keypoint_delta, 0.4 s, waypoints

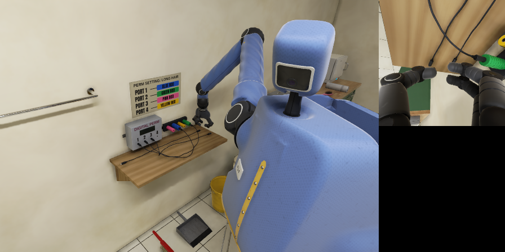R 131 794 1586, 9 91 41, -86 -14 49, 21, tips 0 -22 159, 15 21 160, -15 21 160. Base. Camera 1778, 2 45 89, 100 -3 0

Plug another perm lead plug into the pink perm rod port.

R528509535511501489526503496t500500500i500500500m500500500 B500500500
